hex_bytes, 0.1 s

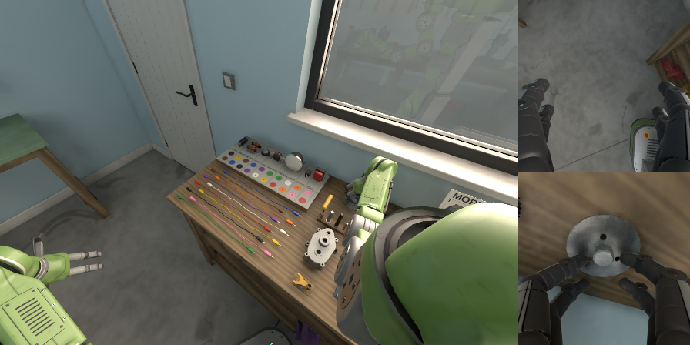R 453 749 569, 3 97 25, -99 0 13, 38, tips 18 -27 146, 18 27 146, -18 27 146, -18 -27 147. L -554 611 196, -30 91 30, 89 15 43, 126, tips 18 74 147, 18 -74 147, -18 -74 147, -18 74 147. Base. Camera 776, 0 72 70, 100 0 0

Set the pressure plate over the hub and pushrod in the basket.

806805814800800800B2A800800800800800800800800800800800800800800800800800800000800800800800800800800800800800800800800800800
